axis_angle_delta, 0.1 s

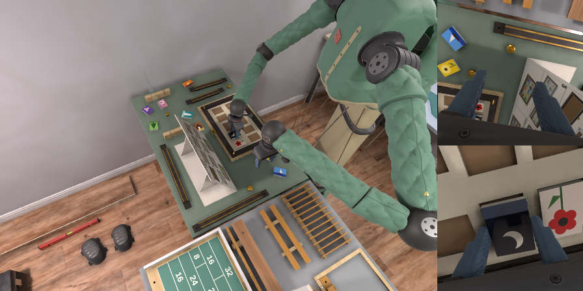R 580 32 31, 2 9 -100, -42 91 8, 49. L 503 411 333, 0 0 -100, 92 39 0, 58. Base. Camera 731 945 1267, -3 -56 -83, -100 5 1

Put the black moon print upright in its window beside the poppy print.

right position: -0.1 -0.5 -0.2; rotation: -0.99 0.16 0.00 0.6; gripper: 4.4
left position: 0.0 0.0 0.0
base: 0.0 0.0 0.0
